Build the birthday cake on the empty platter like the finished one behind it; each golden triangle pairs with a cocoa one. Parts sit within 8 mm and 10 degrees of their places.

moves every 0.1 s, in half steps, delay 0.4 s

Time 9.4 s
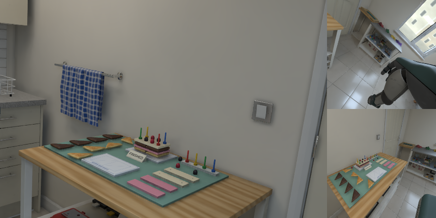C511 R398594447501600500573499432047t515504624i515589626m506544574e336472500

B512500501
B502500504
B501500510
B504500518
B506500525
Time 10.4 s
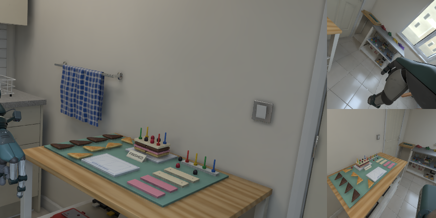C511 R419594443501600500578499438047t515504624i515589626m506544574e351472492

R501500502 B514501560
B515501564
B516501569
B517501572
B518501576
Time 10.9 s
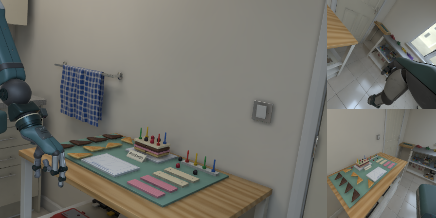C511 R438594462501600500589499454047t515504624i515589626m506544574e362472497

R501500502 B518501578
B519502581
B519502583
B519502583
B519502582
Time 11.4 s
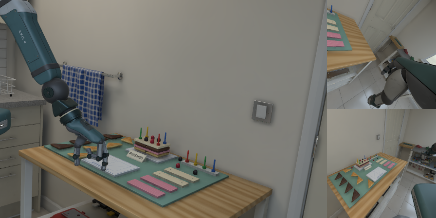C511 R458594495501600500598499480047t515504624i515589626m506544574e376472508

B520502583
B520502583
B519502581
B519502580
B518502577
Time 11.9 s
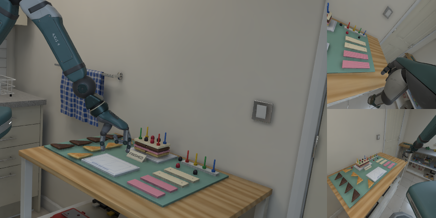C511 R469594539501600500599499512047t515504624i515589626m506544574e387472524

B517502574
B516502571
B516502567
B515501563
R500500500 B513501558
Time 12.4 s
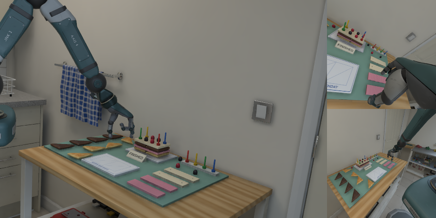C511 R466594580501600501591499541047t515504624i515589626m506544574e392472543

B512501553
B511501548
R500500500 B510501542
B508501536
B506501530
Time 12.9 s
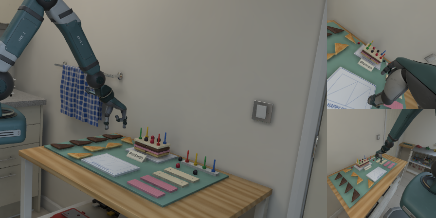C511 R457594609500600501580499560047t515504624i515589626m506544574e393472555

B505501524
B504501517
R502500499 B502501509
hold
hold
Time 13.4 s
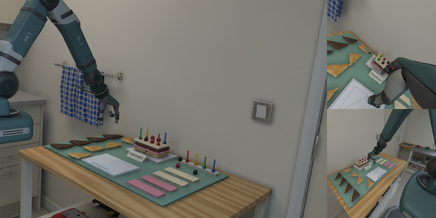C511 R447594626500600501571499570047t515504624i515589626m506544574e392472564

hold
hold
hold
hold
R500502519499494498500t500501501 B500500500
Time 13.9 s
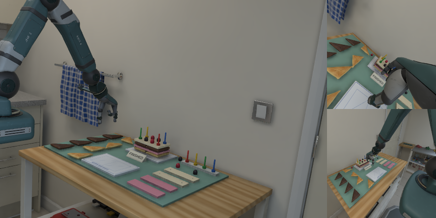C511 R446594628500600501570499572047t515504624i515589626m506544574e391472566

R497508542499488498500
R498518565498484497500t500501500
R496528582497480495500
R495536599497476495500
R494540609496474493500
R493542610498474492500
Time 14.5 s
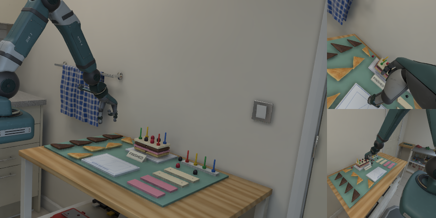C511 R445595632501600500566499575046t515505625i515589626m506544574e392473568

R491544611498476492500
R491544611498478492500
R491546611499478491500
R493546610499478491500
R493546610498480492500
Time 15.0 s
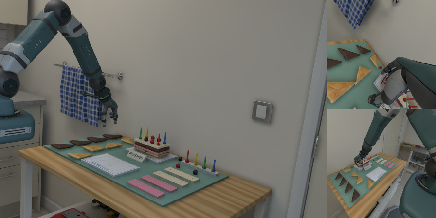C511 R445606661508600497546499589046t515506624i515589626m506544574e399488590

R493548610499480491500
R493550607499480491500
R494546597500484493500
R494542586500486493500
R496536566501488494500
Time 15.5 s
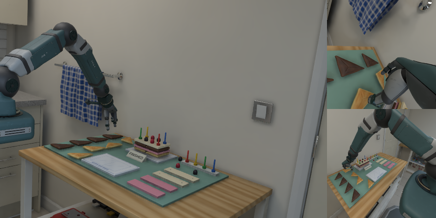C511 R443617688514599496529500596046t515506624i515589626m506544574e400505604

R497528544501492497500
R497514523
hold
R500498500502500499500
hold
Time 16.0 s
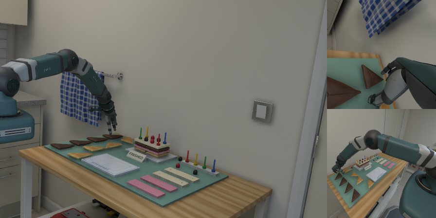C511 R442630713521598497514500599046t515506624i515589626m506544574e399535616

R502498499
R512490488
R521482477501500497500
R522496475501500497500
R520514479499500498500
